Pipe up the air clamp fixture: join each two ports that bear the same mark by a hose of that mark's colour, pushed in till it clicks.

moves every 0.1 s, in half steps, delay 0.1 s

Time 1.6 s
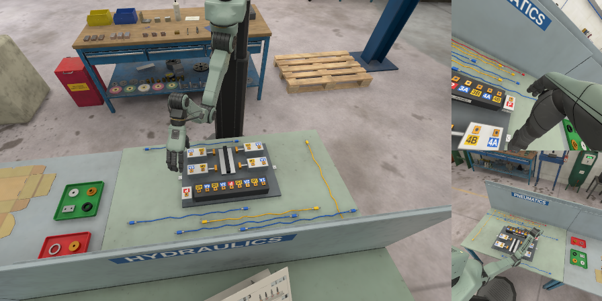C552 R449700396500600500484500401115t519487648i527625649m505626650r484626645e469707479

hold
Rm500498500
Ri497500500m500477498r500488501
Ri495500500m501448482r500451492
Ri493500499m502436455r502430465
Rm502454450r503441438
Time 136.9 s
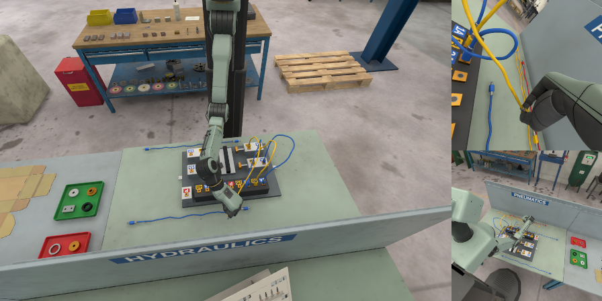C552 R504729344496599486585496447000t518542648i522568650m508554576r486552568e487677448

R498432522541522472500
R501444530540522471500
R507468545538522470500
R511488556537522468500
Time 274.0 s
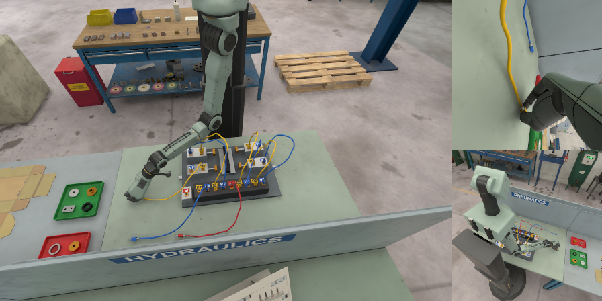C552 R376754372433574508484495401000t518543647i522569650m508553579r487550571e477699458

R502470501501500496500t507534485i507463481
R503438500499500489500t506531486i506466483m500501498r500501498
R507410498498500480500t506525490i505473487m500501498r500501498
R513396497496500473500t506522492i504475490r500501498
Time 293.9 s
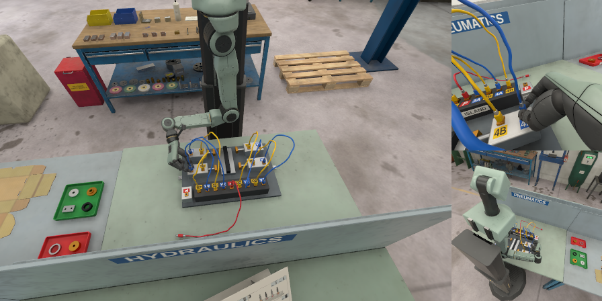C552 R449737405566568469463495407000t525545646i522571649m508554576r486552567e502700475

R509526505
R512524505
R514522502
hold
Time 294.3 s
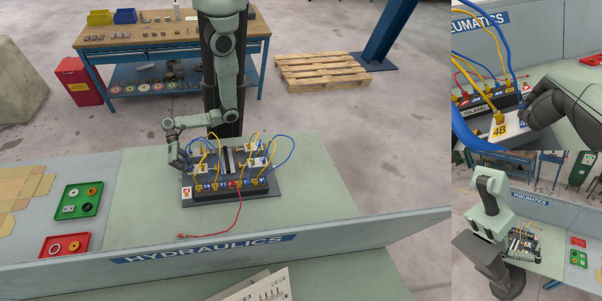C552 R449737405566568469463495407000t526546646i522572650m508554576r486552567e502700475

hold
R507510501
R501500498
R500498500
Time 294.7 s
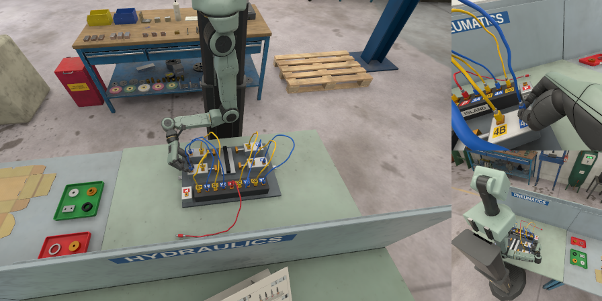C552 R449737405566568470463495407000t525546646i522571650m508554576r487552567e501701475

R500496500
hold
Rt500529487i506466484
Ri507466483
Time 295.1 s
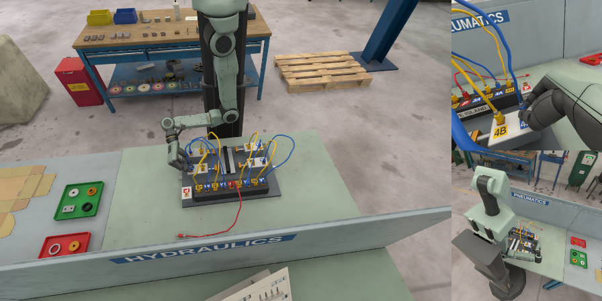C552 R449737405567569471463496407000t524545646i521571650m508554576r486552567e501701475

Rt501531485i507464482
Rt501524490i505472488
R499500502t500508497i502490497
Rt500499500i501500500
R496498502i501501500
R492494504t500499500
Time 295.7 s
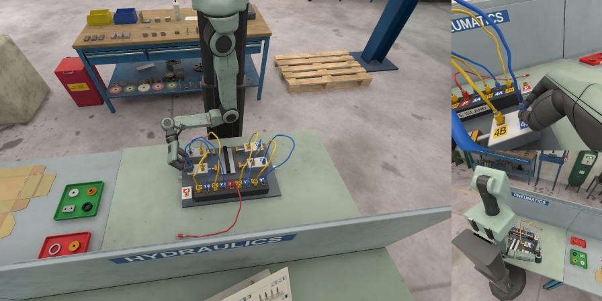C552 R449737405567569471463496407001t524544647i522573650m508554576r486552567e501701475

R486486507i500500499
R480480509t500498500i499502500
R475472511500500503500t498492501i498507500m500499503r500498503
R475458508502498507500t497487501i498510500m500497505r500497507
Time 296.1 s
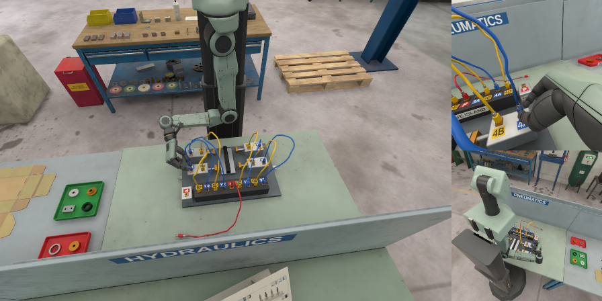C552 R445733406566569471463496407003t524542647i521575650m508554576r487552568e498701474

R478434498507496514500t497485502i499511500m500499509r500497508
R483414483509494523500t497486501i499511500m500501506r500499507
R495410459510492532500t498490501m500501507r500500505
R507418438513490537500m500500505
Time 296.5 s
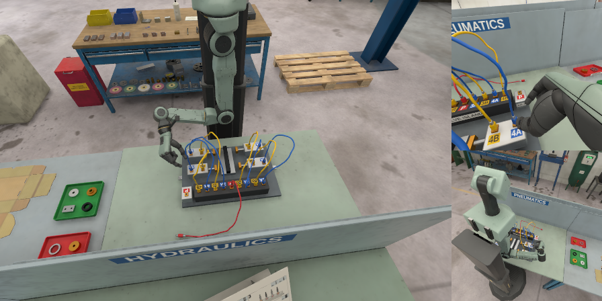C552 R441718405556579477466496406027t520525649i520589650m508553584r487549577e492701472

R512446424512492536500r500500502
R512476417509494533500i500501500
R512492414508492530500t500499500
R513496412506492531500m500500501
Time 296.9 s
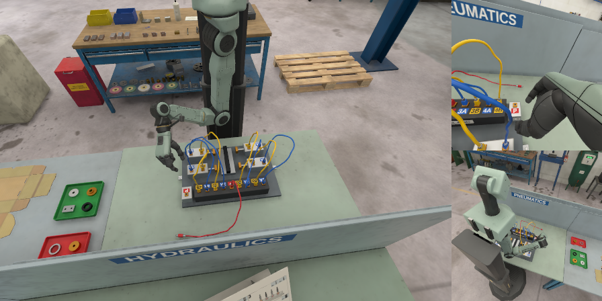C552 R442708388534593488473497404032t520521649i519591650m508552589r487549579e486701467

R512500411506494531500
R513502409506494531500
R514502405506492534500
R515502401505492535500
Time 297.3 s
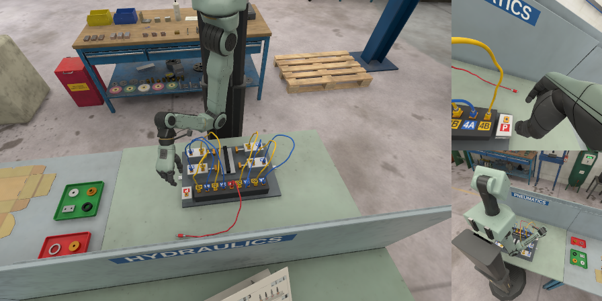C552 R444708368511599495480497402033t520521649i519592650m508552590r487549579e482699457

R516502393504492539500
R517504386505492544500
R518512382504490545500
R517522386503490547500
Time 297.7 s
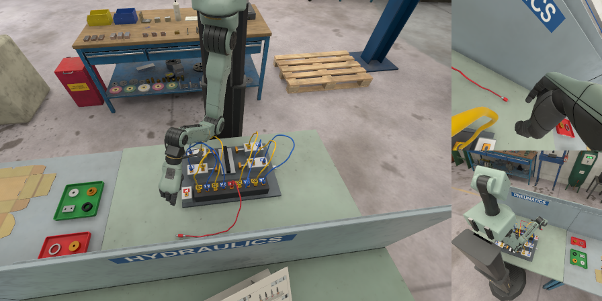C552 R446708344481598499487497401033t520521649i519592650m508552590r487549579e482696442

R515558413503490547500
R512594442503490544500
R508608465500490537500
R505602475500492528500
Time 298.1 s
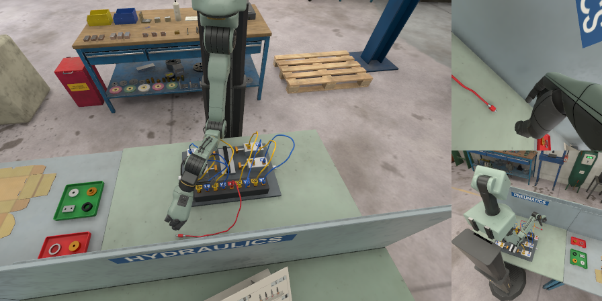C552 R448721326450586500495497400033t520521649i519592650m508552590r487549579e487695439

R502584486500494518500
R501560493499496510500
R500534500
R500514503
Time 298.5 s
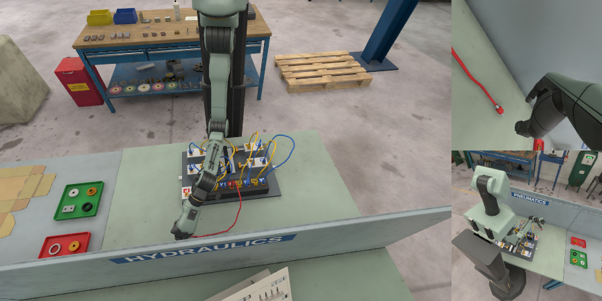C552 R448736323439580498498497400033t520521649i519592650m508552590r487549579e489696440

R499506502
hold
hold
hold
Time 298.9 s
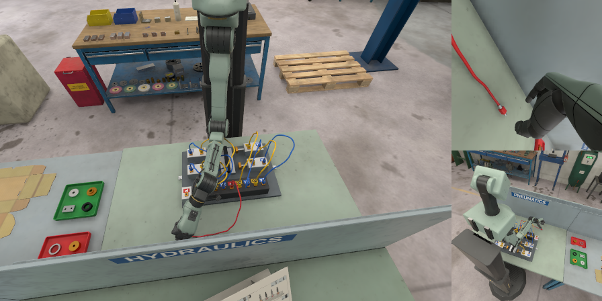C552 R448737323440580498499496400033t520521649i519592650m508552590r487549579e489696440

R499528502t500502500i500499500
R497554500t500506500i500495500
R496560499t500509500i500492500
R496554499t500511500i501490500
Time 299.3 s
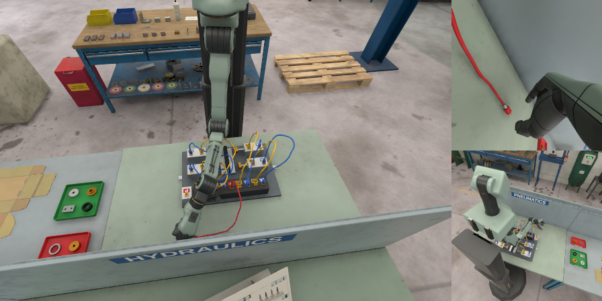C552 R448744323440580498498497400028t520524649i520589650m508552590r487549579e488696440

R497544500498500499500t500511500i501489500
R500532500t500511500i501489500
R500520500t500511500i501489500
R500512500t500505499i501495499m500500499
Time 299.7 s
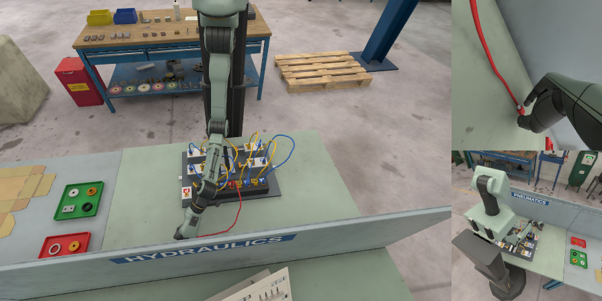C552 R448753323440580498498496400008t520538649i521576650m508552590r487549579e488695439

Rt502520493i503480493m500500497r500500498
Rt505534485i506466485m500499496r500500496
Rt506538482i508463482m500500496
Rt505533485i506467484m500500496r500500497
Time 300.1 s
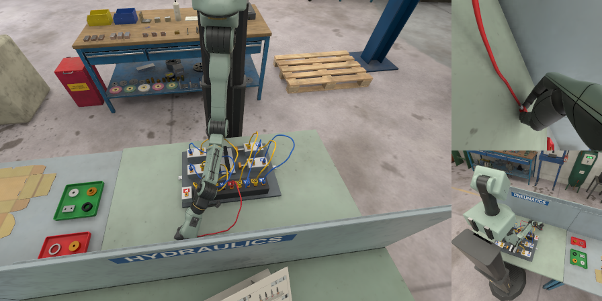C552 R447754323440580498498496400000t518543648i522569649m508552586r487549576e488695439

R500504503t506536483i507465482m500500496r500500497
Rt507537482i507464481m500500496r500500497
Rt507535484i507465482m500500496r500501497
Rt507532486i506468485m500500496r500501497
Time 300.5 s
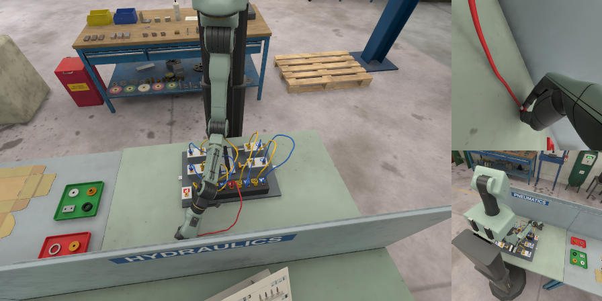C552 R448754323440580497498495400000t517544648i522569649m508552581r487549573e488695439

Rt506529487i505471486m500500496r500501497
Rt506527489i505473488r500501497
R500500500t506530487i505470486m500501498
R500482500501500496500t508534484i506466482r500501498
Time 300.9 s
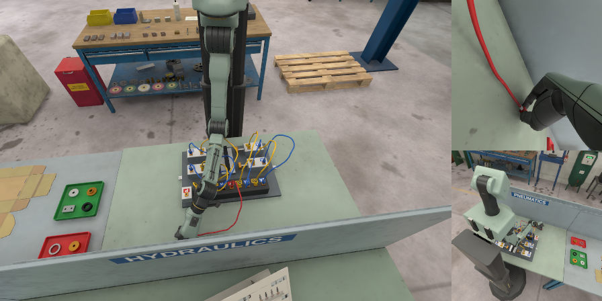C552 R447754323440580497498495400000t518544648i523570650m508552577r487550569e488695439

R499456502502502491500t508535484i506465482m500501499
R495428506499504479500t507531486i505468484m500501499r500501499
R493412512500504466500t507528488i505472487
R492408516500504453500t507532486i506468484
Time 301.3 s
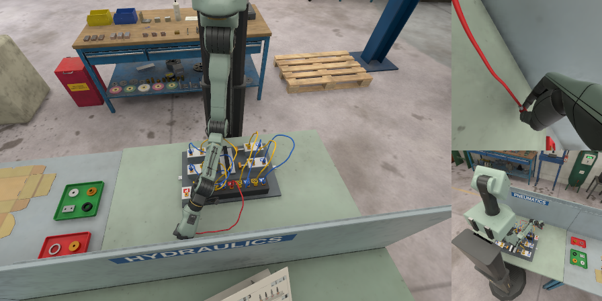C552 R447743324450586498496496400000t518544648i522569650m508554576r487552567e486696440

R490410518500504448500t508535484i506465482
R491414521498504446500
R489420525498506446500
R489434538498506446500
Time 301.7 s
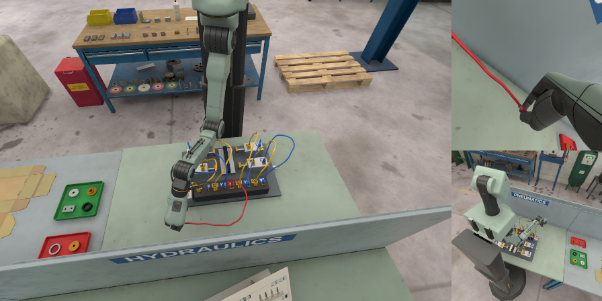C552 R447724328486599497492496400000t518544648i522569650m508554575r487552567e479694437

R491454552498504446500
R489478569496504445500
R489494582496506445500
R492502587496506445500
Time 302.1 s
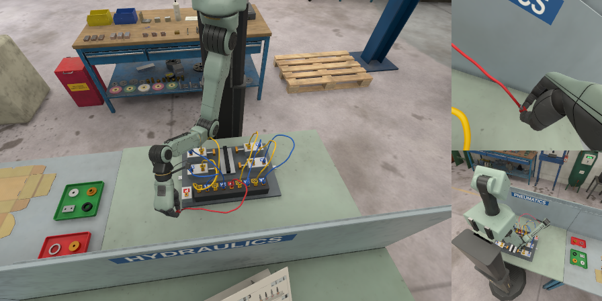C552 R447716339521598495488497401000t518544648i522569650m508554575r487552567e474694441

R494506589495506444500
R494516586494506445500
R492528582494506448500
R495546569494504451500
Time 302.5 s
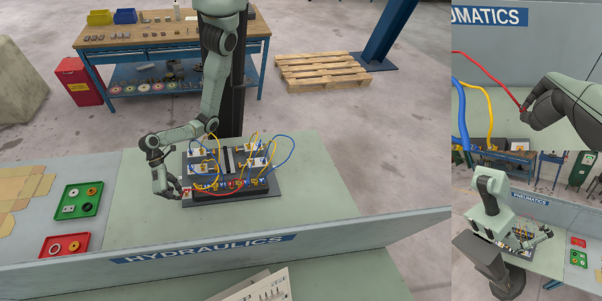C552 R447717360562578488482499402000t518544648i522569650m508554575r487552567e474698456

R496562551495504459500
R497560529498502477500
R499546510501500493500
R502524501
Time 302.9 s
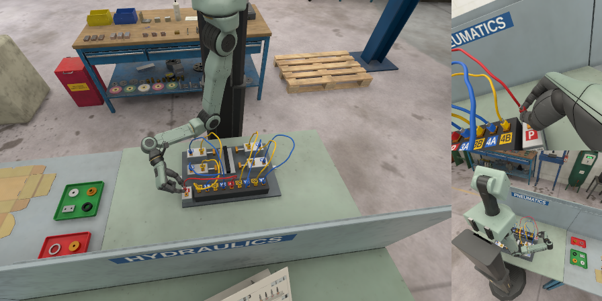C552 R447728369578560483480500402000t518544648i522569650m508554575r487552567e474699460

Rt508529487i505471486
R500500500t508523491i504476490r500500499
Rt507516495i502483494m500500499r500501499
Rt505515495i501484494
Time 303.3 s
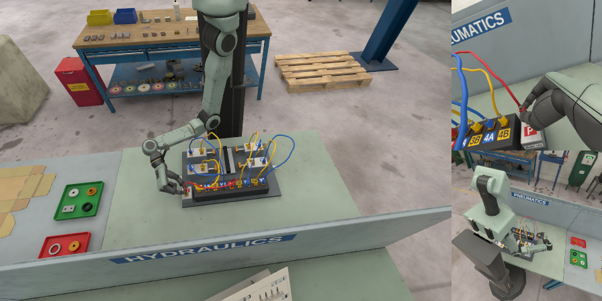C552 R447730369578560484480500402000t520543648i523570650m508554575r487552567e475699460

hold
Ri503484494m500500501r500499501
hold
hold
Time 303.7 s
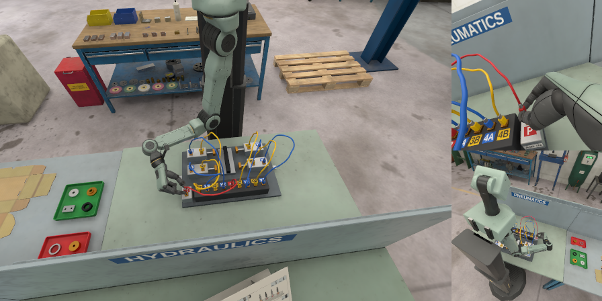C552 R447730369578560484480500402000t522543648i522570650m509554575r487552567e475699460

hold
Rt501516495
hold
hold
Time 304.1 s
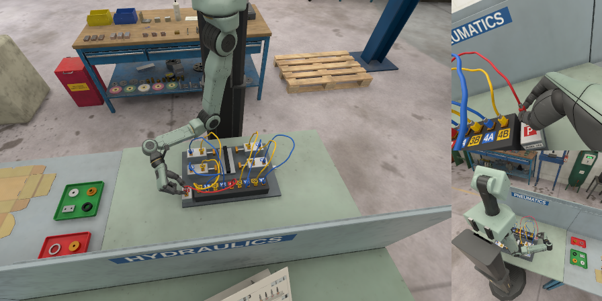C552 R447730369578560484480500402001t522542648i522570650m509554576r487552567e475699460

hold
hold
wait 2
R499506502496500499500
R496514502490500499500t500516495
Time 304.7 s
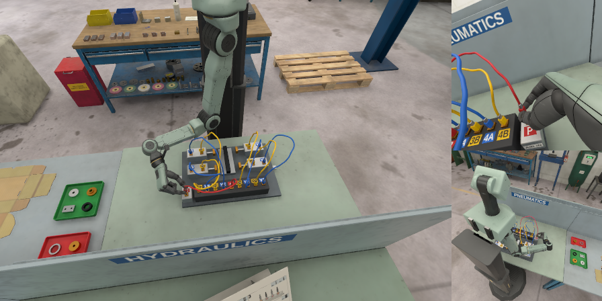C552 R447731369578560483480499402001t522542648i522570650m509554576r487552567e475699460

R496516502487500500500
R497514500490500499500
R499514502
R500512500
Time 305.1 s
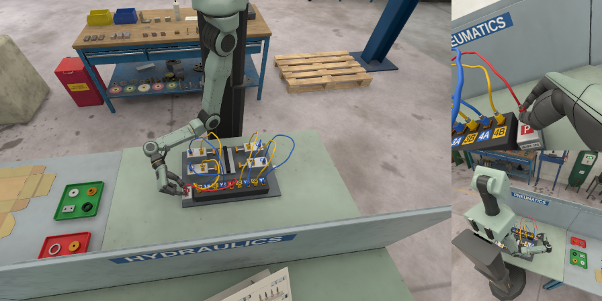C552 R446734369578558479480492402000t520542648i522570650m509554576r487552567e474699460

R502514501
R503516503
R503514503500500500500t501520493i503480492
Rt502524491i504476490
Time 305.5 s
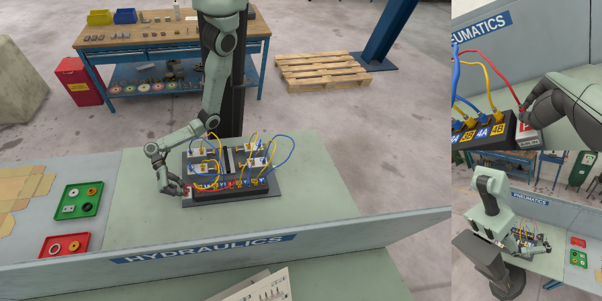C552 R446736370579558479479492402000t521542648i522569650m509554576r487552567e474699460

Rt502527489i505473488
Rt502531486i504470485
Rt503534484i505466482
Rt504536483i507465481
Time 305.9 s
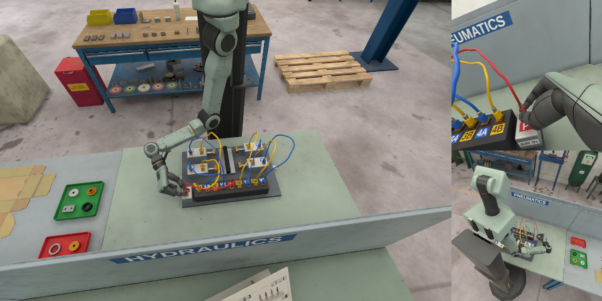C552 R446736370578558479479492402000t521543648i522569649m509554576r487552567e474699460

hold
R504512501
R506520502
R506524505
R509526508
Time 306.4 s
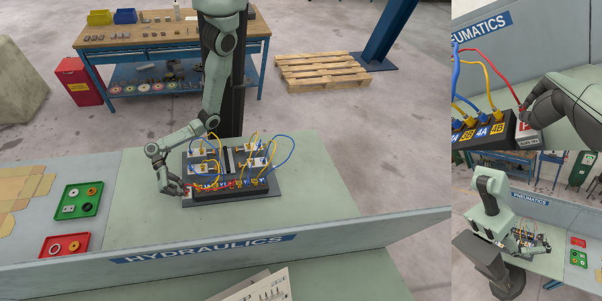C552 R446737370579558478479491403000t521544648i523570649m509554576r487552567e474699460

R512526507
R513526503
R513526500
R507520501
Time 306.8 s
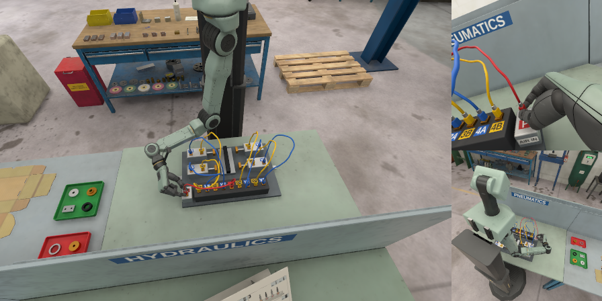C552 R446738370578558478479491403000t523546647i522571650m509554576r487552567e475699460

R506520502
R505522507
R506522508503500500500
R509520505
